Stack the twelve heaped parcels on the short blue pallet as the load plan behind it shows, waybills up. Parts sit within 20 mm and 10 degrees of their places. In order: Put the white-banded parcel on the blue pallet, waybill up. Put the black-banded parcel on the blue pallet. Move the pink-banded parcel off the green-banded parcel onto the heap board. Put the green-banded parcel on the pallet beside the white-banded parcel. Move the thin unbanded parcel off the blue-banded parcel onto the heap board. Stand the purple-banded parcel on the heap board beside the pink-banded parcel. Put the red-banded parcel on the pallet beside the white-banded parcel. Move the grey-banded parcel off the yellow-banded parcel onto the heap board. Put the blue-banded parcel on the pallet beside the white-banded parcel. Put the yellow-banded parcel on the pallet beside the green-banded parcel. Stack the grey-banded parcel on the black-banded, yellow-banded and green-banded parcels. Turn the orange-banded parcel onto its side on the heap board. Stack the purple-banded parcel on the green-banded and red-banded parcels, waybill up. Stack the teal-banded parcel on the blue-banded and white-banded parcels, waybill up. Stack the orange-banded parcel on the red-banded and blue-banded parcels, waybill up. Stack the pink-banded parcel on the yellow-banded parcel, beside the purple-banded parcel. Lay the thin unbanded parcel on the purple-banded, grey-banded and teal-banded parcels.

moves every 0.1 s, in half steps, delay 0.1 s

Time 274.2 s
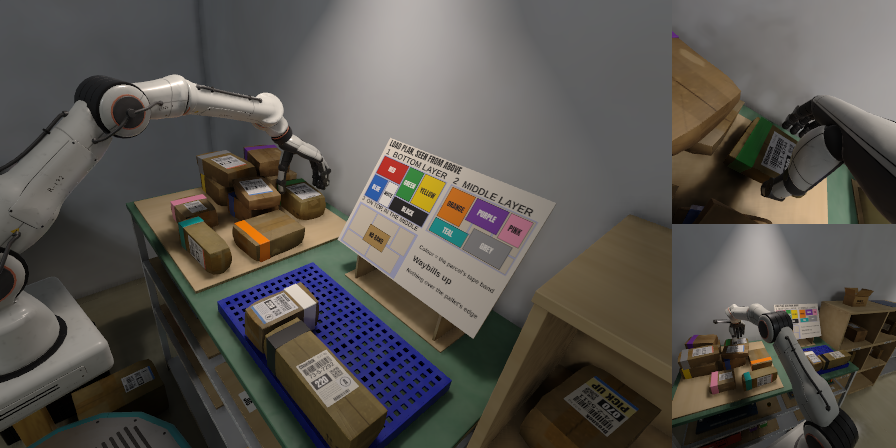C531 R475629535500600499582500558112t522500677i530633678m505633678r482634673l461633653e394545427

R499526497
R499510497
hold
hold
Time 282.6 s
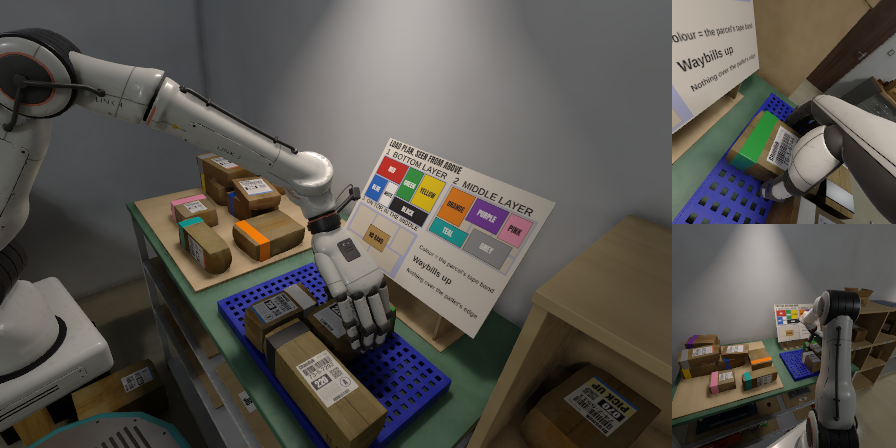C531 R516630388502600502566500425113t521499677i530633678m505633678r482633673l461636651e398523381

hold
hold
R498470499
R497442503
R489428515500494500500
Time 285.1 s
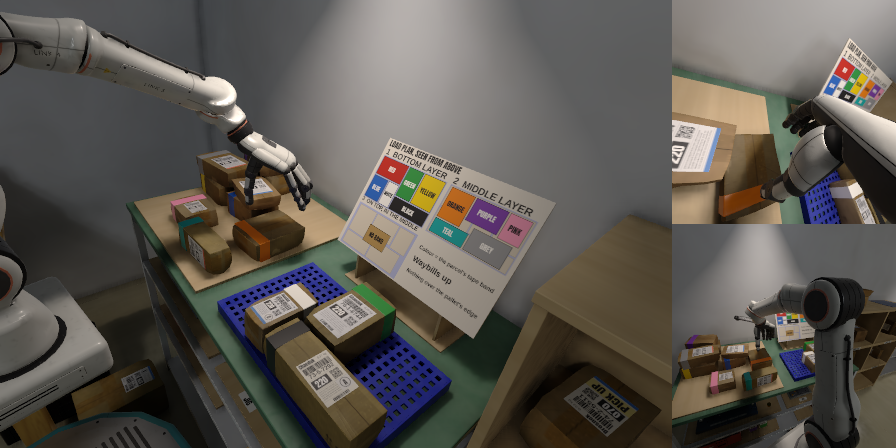C531 R462611477501600499599499516117t521497677i530636678m505635678r482636673l461633653e370514389

R446494590502470501500
R446496592502470501500
R446498592504470501500
R452502579504474501500
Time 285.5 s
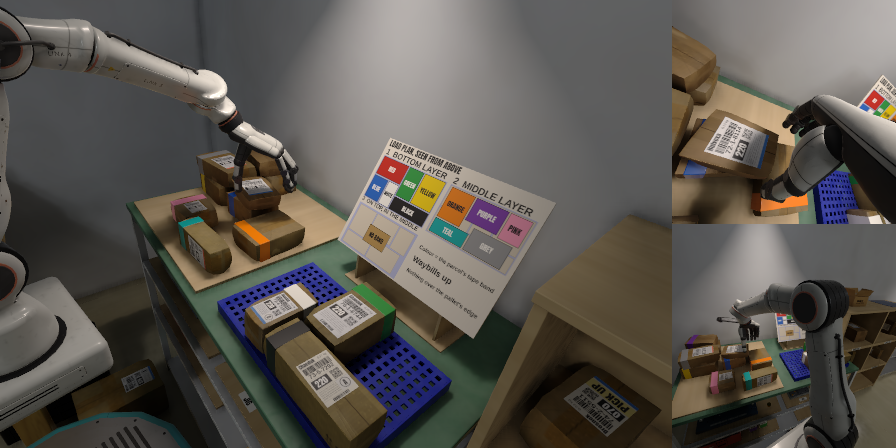C531 R450610497501600499593500537117t521497677i530636678m505635678r482636673l461633653e371516395

R465502558502480501500
R480500531
R495500509
R501498496504500501500
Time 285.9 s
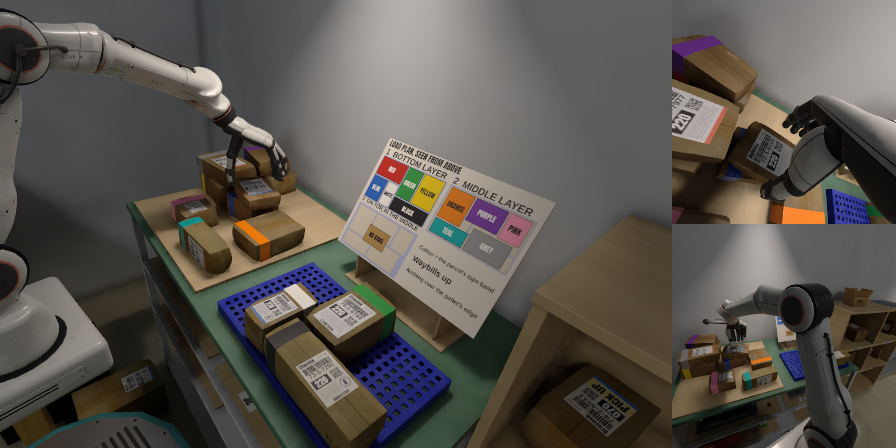C531 R441611511501600498586500551117t521497677i530636678m505635678r482636673l461633653e371518401

hold
hold
hold
hold
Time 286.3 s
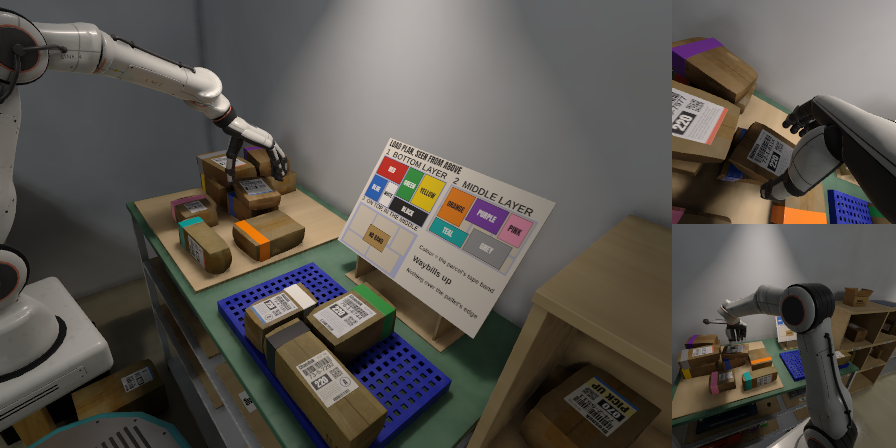C531 R441611511500600500586500551117t521497677i530636678m505635678r482636673l461633653e371518400

R501498498
R503498497
hold
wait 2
R501514503
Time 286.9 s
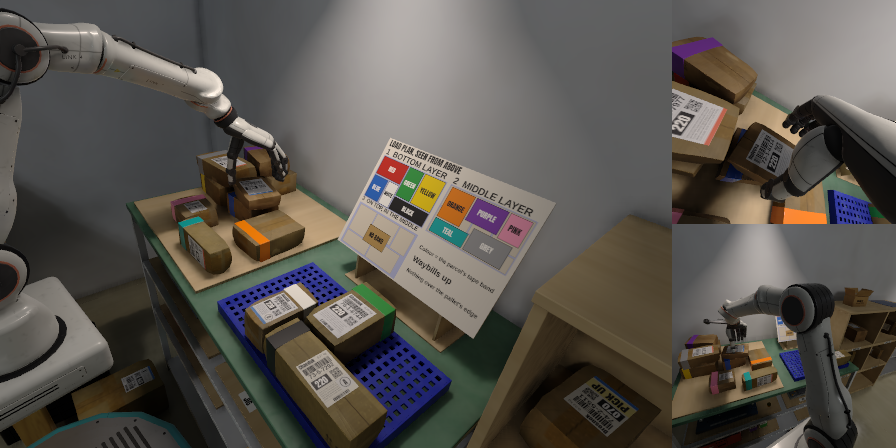C531 R442611511500600500586500551117t521497677i530636678m505635678r482636673l461633653e371518401

R503530509500498500500
R502546507
R500546500
R499540497
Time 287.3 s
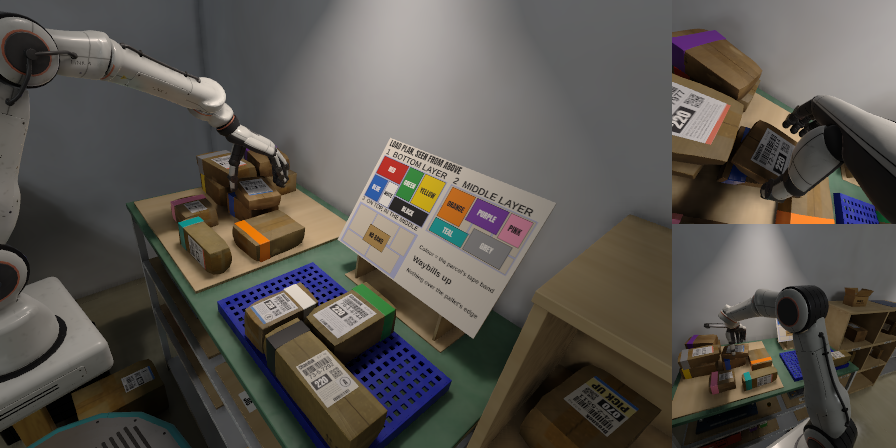C531 R442618513500600499586500552117t521497677i530636678m505635678r482636673l461633653e373520403

R499524497
R499514496
hold
hold
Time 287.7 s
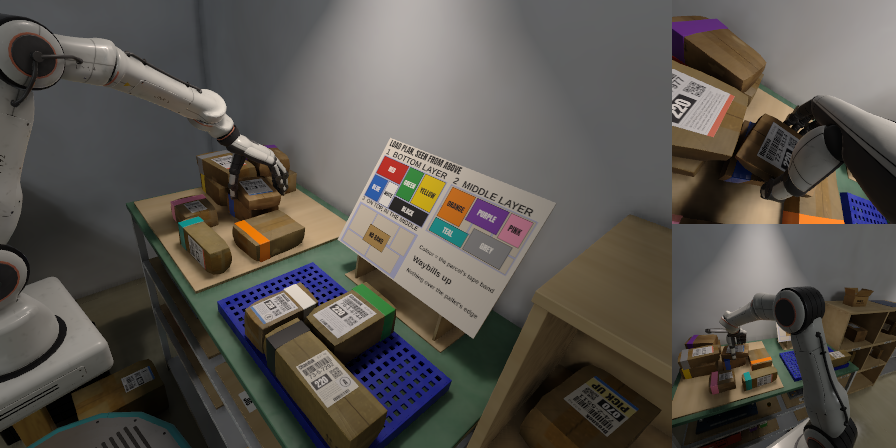C531 R442624512500600500586500552117t521497677i530636678m505635678r482636673l461633653e373521405

Rt500503500i500497500m500497500r500498500l500496502
Rt500509500i500492500m500491500r500492500l500494502
Rt500512500i500488500m500488500r500488500
Rt500502500i500488500m500489500r500488500l500496501
Rt500503501i500501500m500502500r500498500l499502500
